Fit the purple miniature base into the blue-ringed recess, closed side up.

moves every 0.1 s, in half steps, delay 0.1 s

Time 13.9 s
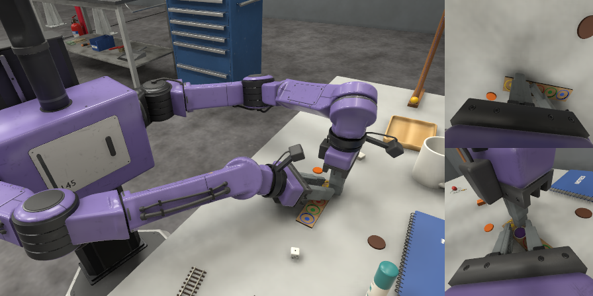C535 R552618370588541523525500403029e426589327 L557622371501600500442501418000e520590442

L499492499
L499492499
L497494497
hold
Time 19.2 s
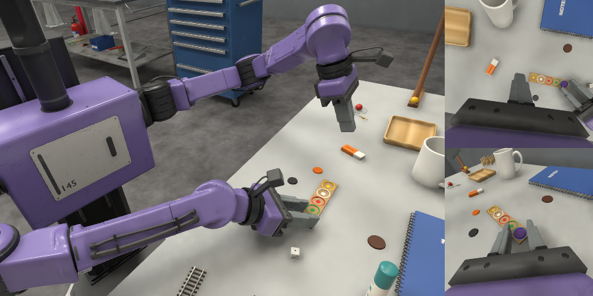C535 R538617352587543523525501403033e413585307 L564590387531594486443506418000e517582460

R469436491
R463428489
R463436491
R475456494
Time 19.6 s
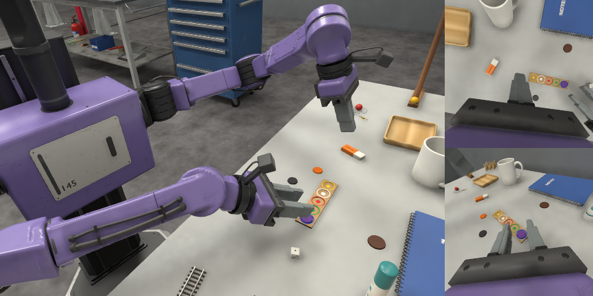C535 R533607351587543522525500403033e409580304 L564590387531594486443506418000e517582460

hold
hold
hold
hold
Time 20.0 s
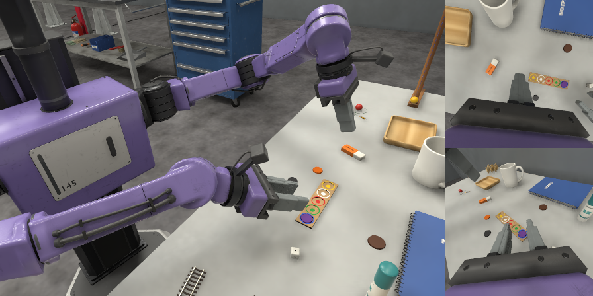C535 R531603351587543523525500403033e407577302 L564590387531594486443506418000e517582460

hold
hold
hold
hold
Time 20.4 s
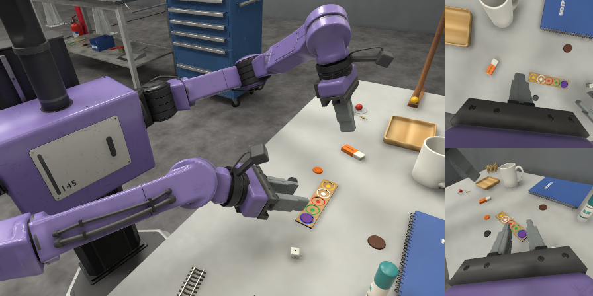C535 R531603350587543523525500403033e407577302 L564590387531594486443506418000e517582460

hold
hold
hold
hold
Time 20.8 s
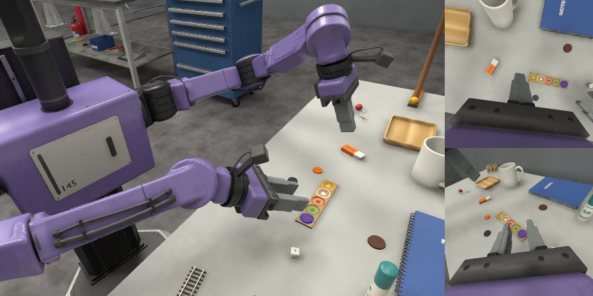C535 R531603350587543523525500403033e407577302 L564590387531594486443506418000e517582460

done
